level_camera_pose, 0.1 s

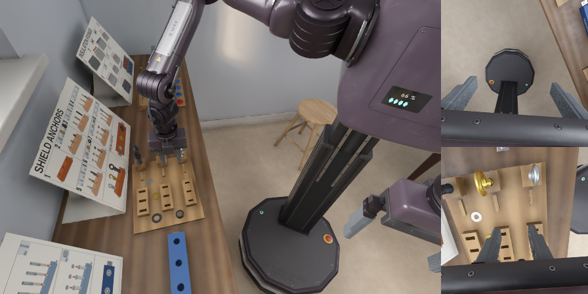R -136 613 484, 0 100 0, 98 0 21, 40. L 275 345 120, 0 100 0, -92 0 39, 110. Base. Camera 730, 4 75 67, 100 -5 0
R466653371500600500598500521040 L569586280500600500408500539110 B500500500

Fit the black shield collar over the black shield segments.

R469658359500600500598500521040
